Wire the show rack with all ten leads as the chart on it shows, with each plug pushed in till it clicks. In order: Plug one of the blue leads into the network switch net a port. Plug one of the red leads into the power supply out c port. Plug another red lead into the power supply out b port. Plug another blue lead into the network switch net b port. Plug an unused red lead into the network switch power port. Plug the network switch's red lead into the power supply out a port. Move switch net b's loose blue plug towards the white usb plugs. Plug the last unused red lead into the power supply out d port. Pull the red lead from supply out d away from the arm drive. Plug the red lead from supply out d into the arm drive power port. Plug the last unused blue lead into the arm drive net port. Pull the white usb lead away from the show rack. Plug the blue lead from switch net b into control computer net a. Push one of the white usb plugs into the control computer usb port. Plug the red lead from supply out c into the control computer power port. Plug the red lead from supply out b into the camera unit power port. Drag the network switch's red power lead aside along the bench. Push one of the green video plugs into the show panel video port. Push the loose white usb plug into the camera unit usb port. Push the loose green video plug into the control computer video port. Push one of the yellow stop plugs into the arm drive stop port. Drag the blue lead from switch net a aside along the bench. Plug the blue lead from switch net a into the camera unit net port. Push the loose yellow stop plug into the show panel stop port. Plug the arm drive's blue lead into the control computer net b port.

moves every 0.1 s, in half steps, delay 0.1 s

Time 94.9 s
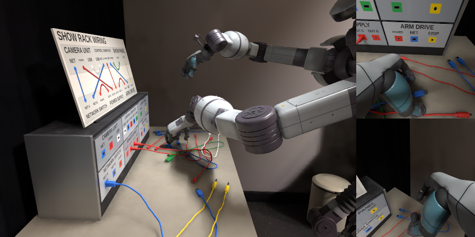C515 R508535580455588488475500597021t524529634i525587635m509554592e624502635 L498612553504586551596483521047t521488654i522396655m509446593e558555421

hold
hold
L502500501499500504500t501498496i500503495
L503500502498500509500t501494490i500506490
L506504505497500510500t502490483i502508485
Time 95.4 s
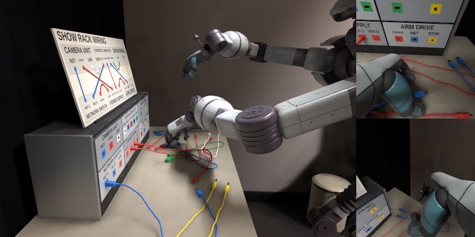C515 R508535580455588488475500597021t524529634i525587635m509554592e624502635 L498612553503586551596484521046t522487653i522397654m509446593e558555421

L505506507497502513500t502491483i503508485
L505510507497502513500t501492489i502509490
L505514507497502513500t501492496i502509496
L505516507497502513500t500493499i501509499
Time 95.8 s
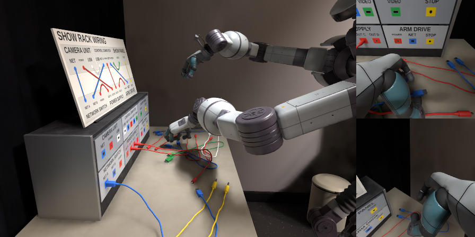C515 R508535580455588488475500597021t524529634i525587635m509554592e624502635 L499613554495587548598494520026t524475634i525410635m509446593e558557422

L503518505497502510500t500493500i501505500
L503518502t500502500i500502499m500500499
L500520500t501493497i502511496m500500497e502504501
L500516500t500501500i500501500m499500500
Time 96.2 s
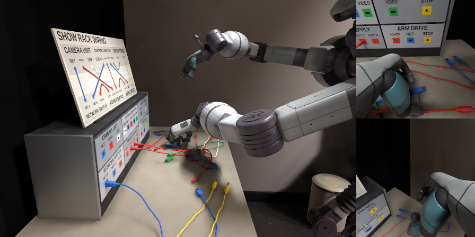C515 R508535580455588488475500597021t524529634i525587635m509554592e624502635 L500617555491588547598500519017t524468634i526417635m509446593e559559423

L500512500t500497500m500500501
L500508500
L500508500
Lm500500501
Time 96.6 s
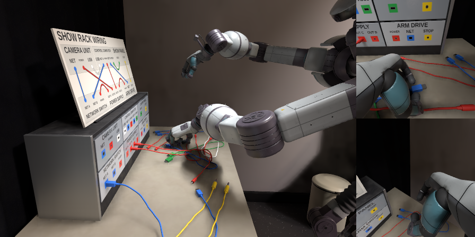C515 R508535580455588488475500597021t524529634i525587635m509554592e624502635 L500619555490588547598500519014t524467633i526418635m508446592e559559423

hold
Lt500499500i500501500
Lt500496500i501505500
Lt500495500
Li501505500
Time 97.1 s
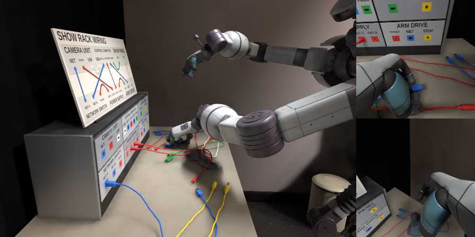C515 R509535580455588488475500597021t524529634i525587635m509554592e624502635 L500619555490588547598501519009t524463633i527422635m508446593e559559423

Li500505500
Li500505500
Lt500499500i500505500
Lt500497500i501505500
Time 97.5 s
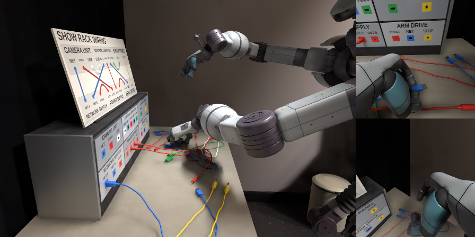C515 R509535580455588488475500597021t524529634i525587635m509554592e624502635 L500619555490588547598501519004t524461633i527427635m508446593e559559423

Lt500501500i500501500
Lt501491496i502508496m500500498
Lt502481490i503517489m500501496
Lt503474485i505523484
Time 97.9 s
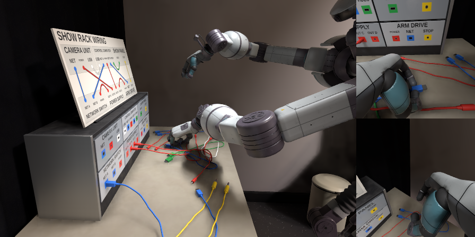C515 R509535580455588488475500597021t524529634i525587635m509554592e624502635 L500619555490588547598501519001t524459632i529429635m508446591e559559423

Lt503476487m501500496
Lt503475486i501524484m501500496
Lt505474486m500500496
Li505525483m500500496
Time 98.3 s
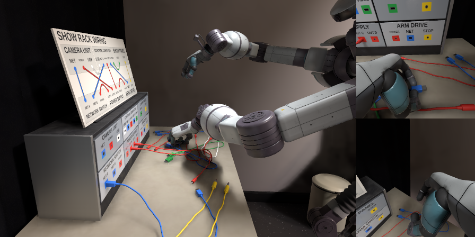C515 R509535580455588488475500597021t524529634i525587635m509554592e624502635 L500619555490588547598501519000t523458633i528429636m509447587e559559423

Lt505474485m500500496
hold
Li505526483m500500496
hold
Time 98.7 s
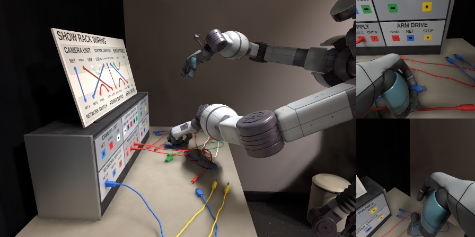C515 R509535580455588488475500597021t524529634i525587635m509554592e624502635 L500619555490588547598500519000t522458633i527429636m509447582e559559423

L500504500
L500498500500500500500m500498499
L500486500
L500468497t506475486i505525483m500498499
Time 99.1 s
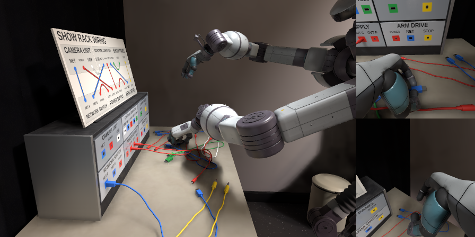C515 R508535580455588488475500597021t524529634i525587635m509554592e624502635 L500619555490588547598500519000t522458633i528429636m509445580e559559423

L495440483t505478489i504521486m500499498e488466480
L493422464t504482491i503518489m500499497e484454459
L485430429t504486493i503515491e489458430
L480454400t504483492i503517490m500500499e499472408
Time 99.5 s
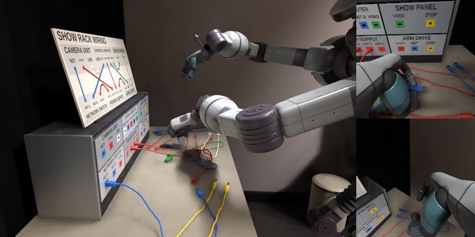C515 R508535580455588488475500597021t524529634i525587635m509554592e624502635 L499605550490587547598501519001t522458633i528429636m509444577e557553418

L474472385t503481490i502519488m500500501e508478394
L475486380t503478488i501521486e516482390
L475492380t505475487i504523484e520484394
L475490380501498498500t505478488i504521486e527484399
